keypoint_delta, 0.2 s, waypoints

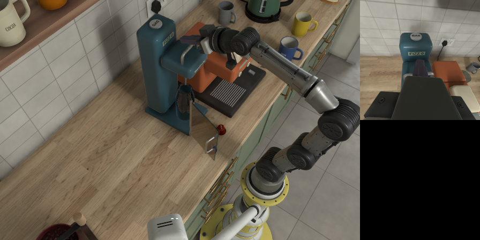R 5 698 761, -63 50 59, 68 0 73, 0. Camera 1109, -1 83 56, 100 1 0

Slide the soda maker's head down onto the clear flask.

R500506500
